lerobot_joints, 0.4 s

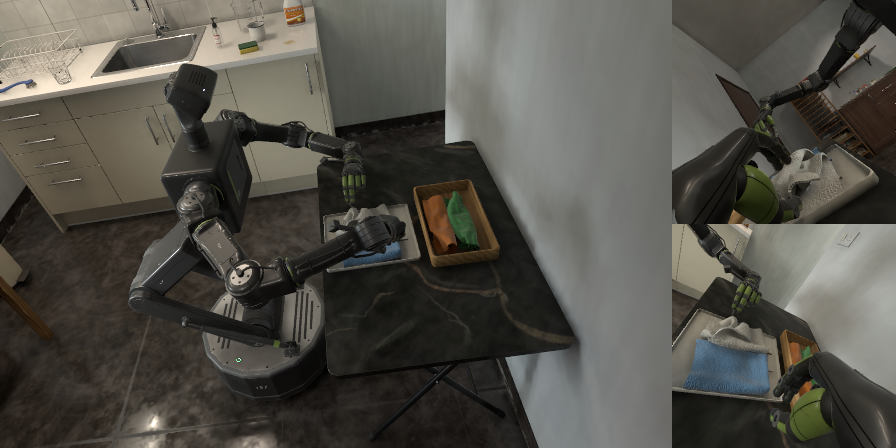R joints 85 60 -71 76 123 -77 -53, 522 -294 149, 0 17 -99, 35 92 16, 12, tips 15 33 124, 24 60 125, 6 61 125, -10 40 66, -22 39 59. L joints 42 41 -53 96 141 -48 -82, 429 13 62, -1 -78 -62, -1 62 -78, 40, tips 15 -19 124, 23 -74 125, 6 -74 125, -10 -40 66, -22 -39 60. Torso joints 256. Base. Camera 525 -1177 1029, -10 74 -66, 99 0 -15
{"right_j1.pos": 84.7, "right_j2.pos": 59.6, "right_j3.pos": -70.9, "right_j4.pos": 75.9, "right_j5.pos": 122.6, "right_j6.pos": -77.5, "right_j7.pos": -53.1, "right_grip.pos": 13, "right_thumb_x.pos": 15.2, "right_thumb_y.pos": 33.0, "right_thumb_z.pos": 124.2, "right_index_x.pos": 23.6, "right_index_y.pos": 60.3, "right_index_z.pos": 125.2, "right_middle_x.pos": 6.2, "right_middle_y.pos": 60.6, "right_middle_z.pos": 124.9, "right_ring_x.pos": -10.0, "right_ring_y.pos": 40.1, "right_ring_z.pos": 66.0, "right_little_x.pos": -21.6, "right_little_y.pos": 39.3, "right_little_z.pos": 59.1, "left_j1.pos": 42.3, "left_j2.pos": 41.2, "left_j3.pos": -53.3, "left_j4.pos": 96.3, "left_j5.pos": 140.5, "left_j6.pos": -48.3, "left_j7.pos": -82.4, "left_grip.pos": 42, "left_thumb_x.pos": 14.8, "left_thumb_y.pos": -18.9, "left_thumb_z.pos": 124.4, "left_index_x.pos": 23.4, "left_index_y.pos": -74.1, "left_index_z.pos": 125.2, "left_middle_x.pos": 6.5, "left_middle_y.pos": -73.8, "left_middle_z.pos": 125.2, "left_ring_x.pos": -9.8, "left_ring_y.pos": -40.4, "left_ring_z.pos": 66.3, "left_little_x.pos": -21.5, "left_little_y.pos": -39.2, "left_little_z.pos": 60.0, "t1.pos": 255.7, "forward.pos": 0.0, "left.pos": 0.0, "turn_left.pos": 0.0}

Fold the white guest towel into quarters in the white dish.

{"right_j1.pos": 84.7, "right_j2.pos": 59.6, "right_j3.pos": -70.9, "right_j4.pos": 75.9, "right_j5.pos": 122.6, "right_j6.pos": -77.5, "right_j7.pos": -53.1, "right_grip.pos": 13, "right_thumb_x.pos": 15.1, "right_thumb_y.pos": 32.6, "right_thumb_z.pos": 124.0, "right_index_x.pos": 23.8, "right_index_y.pos": 59.9, "right_index_z.pos": 125.3, "right_middle_x.pos": 6.3, "right_middle_y.pos": 60.6, "right_middle_z.pos": 124.9, "right_ring_x.pos": -10.1, "right_ring_y.pos": 40.2, "right_ring_z.pos": 66.0, "right_little_x.pos": -21.2, "right_little_y.pos": 39.5, "right_little_z.pos": 59.1, "left_j1.pos": 42.3, "left_j2.pos": 40.5, "left_j3.pos": -54.3, "left_j4.pos": 96.6, "left_j5.pos": 140.2, "left_j6.pos": -47.0, "left_j7.pos": -82.7, "left_grip.pos": 42, "left_thumb_x.pos": 15.0, "left_thumb_y.pos": -18.6, "left_thumb_z.pos": 124.4, "left_index_x.pos": 23.4, "left_index_y.pos": -74.7, "left_index_z.pos": 125.2, "left_middle_x.pos": 6.5, "left_middle_y.pos": -74.0, "left_middle_z.pos": 125.3, "left_ring_x.pos": -9.8, "left_ring_y.pos": -39.7, "left_ring_z.pos": 65.8, "left_little_x.pos": -21.2, "left_little_y.pos": -39.5, "left_little_z.pos": 59.2, "t1.pos": 255.5, "forward.pos": 0.0, "left.pos": -0.2, "turn_left.pos": 0.0}
